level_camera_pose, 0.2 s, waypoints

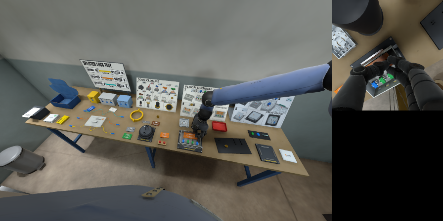R 241 768 451, 1 100 0, 66 -1 -75, 0, tips 0 -7 175, 15 8 178, -15 7 177. Base. Camera 848, 0 74 67, 100 0 0
R560692363501600500566499425000t500500500i500500500m500500500 B500500500

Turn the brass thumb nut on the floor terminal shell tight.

R560692363501600499591499459000t500499501m500499500
